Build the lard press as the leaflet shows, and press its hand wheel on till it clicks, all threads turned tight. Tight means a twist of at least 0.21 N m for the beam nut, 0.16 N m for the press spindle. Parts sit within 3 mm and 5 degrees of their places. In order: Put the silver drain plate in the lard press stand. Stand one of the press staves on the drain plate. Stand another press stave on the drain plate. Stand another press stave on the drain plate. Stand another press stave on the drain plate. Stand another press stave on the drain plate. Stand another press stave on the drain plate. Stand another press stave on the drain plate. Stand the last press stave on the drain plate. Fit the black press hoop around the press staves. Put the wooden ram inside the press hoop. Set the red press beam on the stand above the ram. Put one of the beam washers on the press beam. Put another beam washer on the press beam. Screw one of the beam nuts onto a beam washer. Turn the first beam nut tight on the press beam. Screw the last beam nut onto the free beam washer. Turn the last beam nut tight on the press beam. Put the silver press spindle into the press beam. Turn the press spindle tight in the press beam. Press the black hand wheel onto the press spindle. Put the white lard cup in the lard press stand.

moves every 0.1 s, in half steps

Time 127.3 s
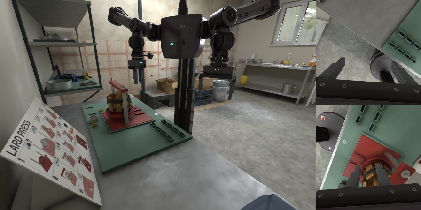C521 R473548462499600499455499411036e433451518 L561548401500600500412500548110e618455442

R571578571500526498500
R567586567500524500500e505548478
R561592563500522500500
R555598558500520500500
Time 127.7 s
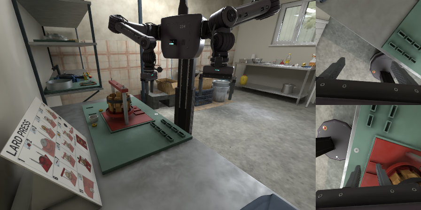C521 R487568476500600500439499421036e434462514 L561548401500600500412500548110e618455442

R548606550500516498500
R538614540500512498500
R525614531500510500500
R515598519500506500500
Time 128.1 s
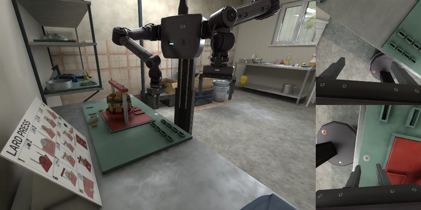C521 R495593484500600501432500427036e439480509 L561548401500600500412500548110e618455442

R506574510
R502540504498502500500
R500510504
hold
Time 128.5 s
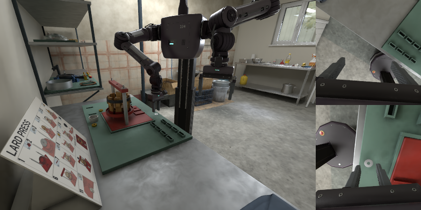C521 R496601484500600500431500428036e441487508 L561548401500600500412500548110e618455442

R498498502
hold
R500506500
R502514498500498498500
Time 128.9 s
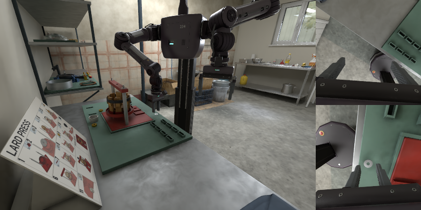C521 R496602484500600500431500427036e441487508 L561548401500600500412500548110e618455442

R502516500
R500516502
R498516502
R500516502500500500464
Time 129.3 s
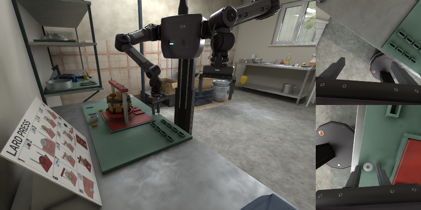C521 R496606484500600500432500427036e442489508 L561548401500600500412500548110e618455442

R500512502
hold
hold
hold
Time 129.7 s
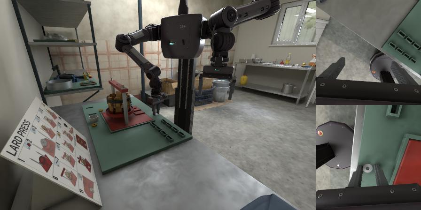C521 R495607483500600500432500427023e443490508 L561548401500600500412500548110e618455442

hold
hold
hold
R500496504
R498466504e492474498
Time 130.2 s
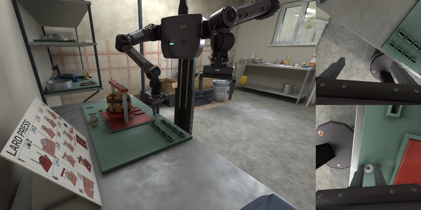C521 R496606483500600500432500427022e443490508 L561548401500600500412500548110e618455442

R490428502
R478404505500502500500
R466392508500504500500
R450390510500506500500
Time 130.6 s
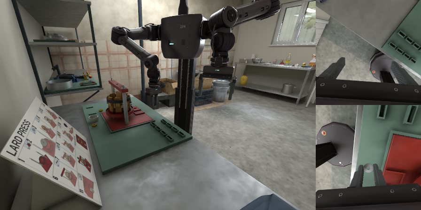C521 R491587484501600499431500428022e435477512 L561548401500600500412500548110e618455442

R438394511500506500500
R428400511502508500500
R420406512502508502500
R415414514500508502500e466444582
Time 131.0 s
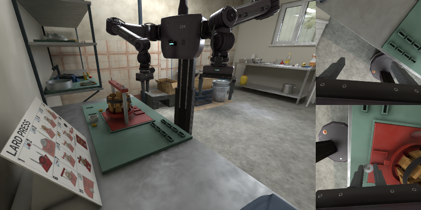C521 R476564486500600500427500432022e424462528 L560548401500600500412500548110e618455442

R411420514500510500500
R405426514502510500500
R399432515502510500500
R395438515500510500500
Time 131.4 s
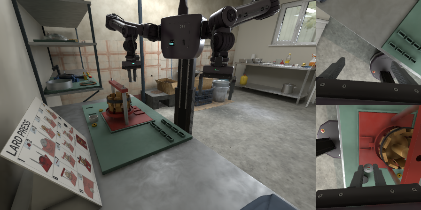C521 R455548488501600500422500438022e418455548 L561548401500600500412500548110e618455442

R393446515500512502500e497474562
R391458515500512502500e502474548
R392470513500512502500
R414498512502510502500
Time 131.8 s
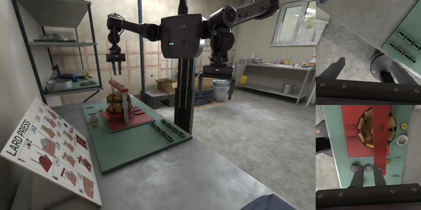C521 R430538491500600499417500445022e418452562 L560548401500600500412500548110e618455442

R440520509
R470518505500502502500
hold
hold
